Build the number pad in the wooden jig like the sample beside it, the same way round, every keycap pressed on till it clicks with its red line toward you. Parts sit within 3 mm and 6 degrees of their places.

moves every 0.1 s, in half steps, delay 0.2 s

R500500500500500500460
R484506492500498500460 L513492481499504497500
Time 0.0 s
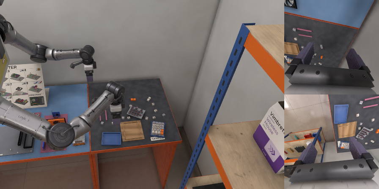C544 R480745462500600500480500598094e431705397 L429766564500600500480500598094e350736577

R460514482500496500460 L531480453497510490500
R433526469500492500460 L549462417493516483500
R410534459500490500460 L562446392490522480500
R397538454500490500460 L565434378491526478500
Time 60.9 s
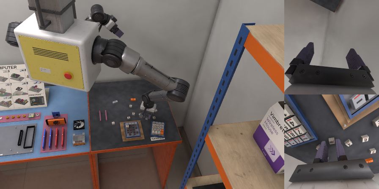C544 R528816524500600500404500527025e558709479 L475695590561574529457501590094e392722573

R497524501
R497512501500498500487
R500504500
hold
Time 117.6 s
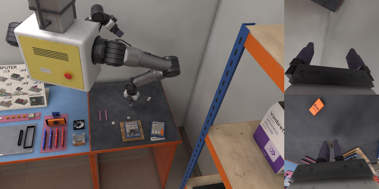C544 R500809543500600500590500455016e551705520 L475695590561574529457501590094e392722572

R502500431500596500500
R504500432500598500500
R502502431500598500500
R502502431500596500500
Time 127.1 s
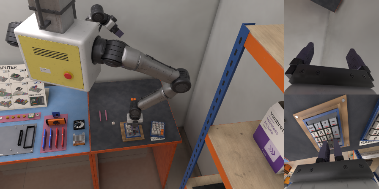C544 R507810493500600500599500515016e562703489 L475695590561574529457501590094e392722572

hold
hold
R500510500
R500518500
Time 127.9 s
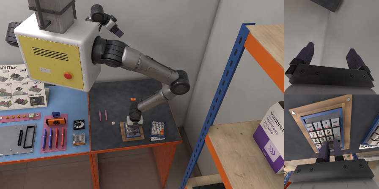C544 R507813493500600500598500518016e560705489 L475695590561574529457501590094e392722573

R500502500500500500506
hold
hold
hold
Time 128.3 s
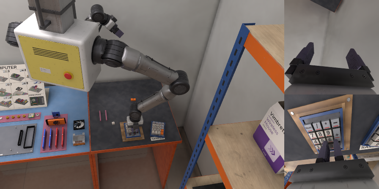C544 R507814493500600500598500518019e560706489 L475695590561574529457501590094e392722573

R500494500
R500490500500500500479
R500492500
hold
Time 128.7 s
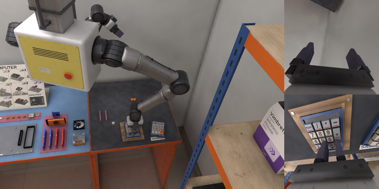C544 R507813493500600500598500518013e561705489 L475695590561574529457501590094e392722573

hold
hold
R500508500
R500516500
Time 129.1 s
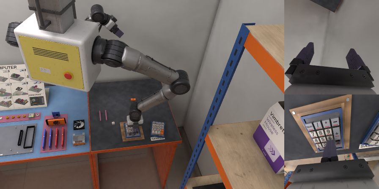C544 R507813493500600500598500518000e561705489 L475695590561574529457501590094e392722573

R500520500
R500522500
R500522500
hold
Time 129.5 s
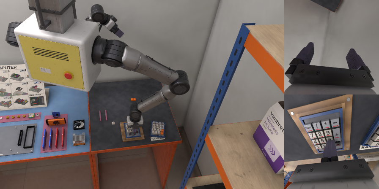C544 R507814493500600500598500518000e560706489 L475695590561574529457501590094e392722573

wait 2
R500502500
R499482504498502499525
R499476527498518499500
R500482557500536500500
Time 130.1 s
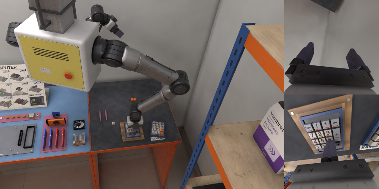C544 R507814493500600501598500518000e560706489 L475695590561574529457501590094e392722572

R496494587500554500500
R492498605500566500500
R495498614500572500500
R494498616500574500500
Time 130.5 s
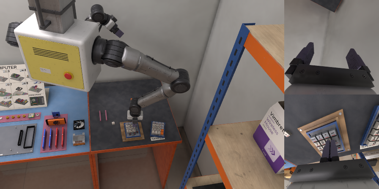C544 R507811503500600500600500495006e561704492 L475695590561574529457501590094e392722573

R495500614500574500500
R493500614501574498500
R495500614501574498500
R495500614500574500500
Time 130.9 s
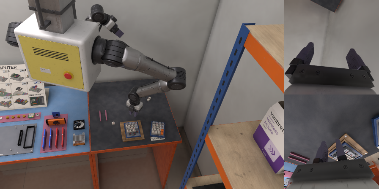C544 R505810530500600500580500440025e556709502 L475695590561574529457501590094e392722573

R495502614502572501500
R496506613502570501500e461524552
R496518594500560500500
R496526573500546500500
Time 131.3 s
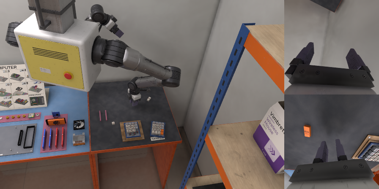C544 R504810551500600500544500410025e551712509 L475695590561574529457501590094e392722573

R497526541501528498500
R499518521501514498500
R501508509
R501502503500502500500
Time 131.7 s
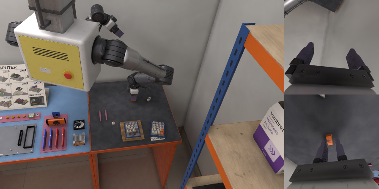C544 R503815567500600500510500401025e543718517 L475695590561574529457501590094e392722572

hold
hold
R501514498502498501500
R501526498
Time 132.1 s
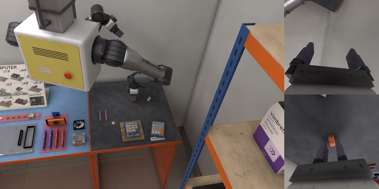C544 R503816567500600500508500400025e542718517 L475695590561574529457501590094e392722572

R500524500500498500500
R500514500500498500487
R502504501500500500500
R501502498
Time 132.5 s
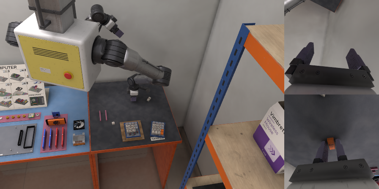C544 R503820567500600500510500400025e541720517 L475695590561574529457501590094e392722572

hold
hold
R500496500
R500488500500500500495
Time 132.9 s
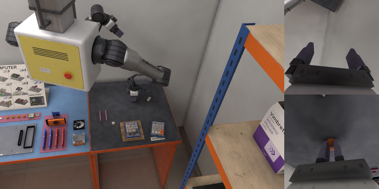C544 R504820567500600500510500400016e540720517 L475695590561574529457501590094e392722572

R499478502
R501468496500498500500
R503456472500482500500
R507452441500464500500
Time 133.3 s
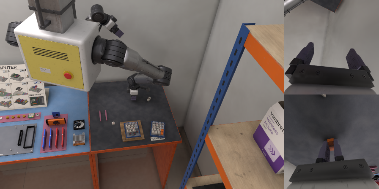C544 R503817567500600500510500400016e542719517 L475695590561574529457501590094e392722572

R511468411500446500500
R511488392500434500500
R513500382498426499500
R513500382498426499500
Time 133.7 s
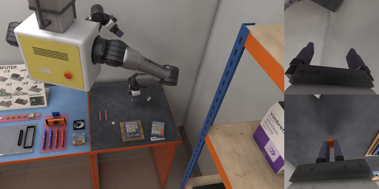C544 R505809554500600501538501407016e550713511 L475695590561574529457501590094e392722572

R514500384500426500500
R513502382499426502500e527472458
R513502382498428499500
R514500384500428500500
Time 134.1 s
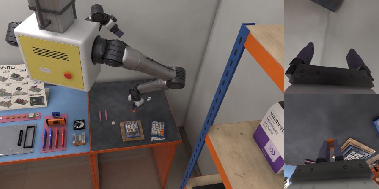C544 R508809530500600501580500440016e557707500 L475695590561574529457501590094e392722572

R514500384500428500500
R513500386500428500500
R509500404498440499500
R507502429498456499500
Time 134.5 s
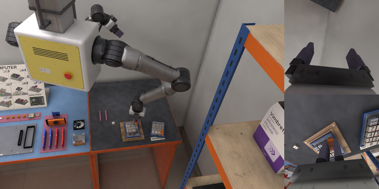C544 R511809505500600501599500488016e562702491 L475695590561574529457501590094e392722572

R504504457500472500500
R504508476500484500500
R501506490
hold
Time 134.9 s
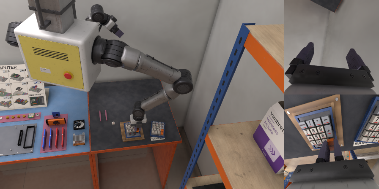C544 R512810491500600500598500518016e563700485 L475695590561574529457501590094e392722572

hold
hold
R501510503
R501518504
R499518502
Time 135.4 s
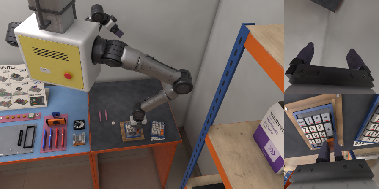C544 R512810491500600500598500519016e563700485 L475695590561574529457501590094e392722572

R500510500
R500506500
R500504500500500500510
R500502500500500500506
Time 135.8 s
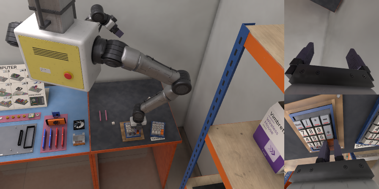C544 R512813491500600500598500519016e562703486 L475695590561574529457501590094e392722572

R500502500
hold
hold
hold
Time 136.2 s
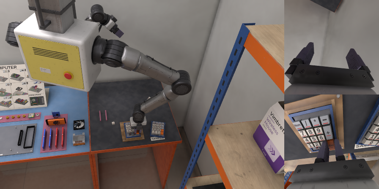C544 R512814492500600500598500519021e562703486 L475695590561574529457501590094e392722572

R498500499
R498494499
R500490500
R502492501
hold
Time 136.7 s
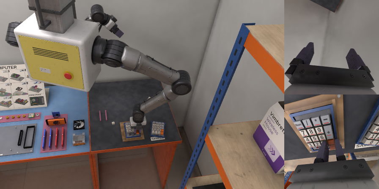C544 R512813491500600500598500519022e562703486 L475695590561574529457501590094e392722572

hold
R500500500500500500479
hold
hold
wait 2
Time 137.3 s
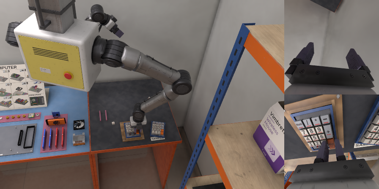C544 R512813492500600500598500519022e562702486 L475695590561574529457501590094e392722572

hold
hold
hold
R500504500
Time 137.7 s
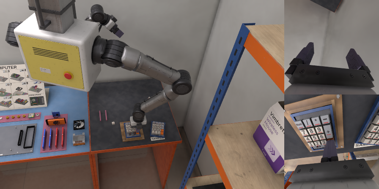C544 R512813492500600500598500519000e562702486 L475695590561574529457501590094e392722572

R500512500
R498518499
R498522499
R497522501
hold
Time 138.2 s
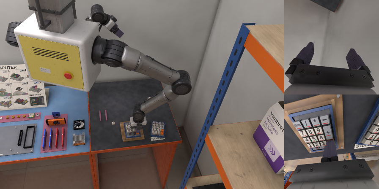C544 R512814491500600500598500519000e562703486 L475695590561574529457501590094e392722572

hold
hold
R497502501
R499482504500504500525
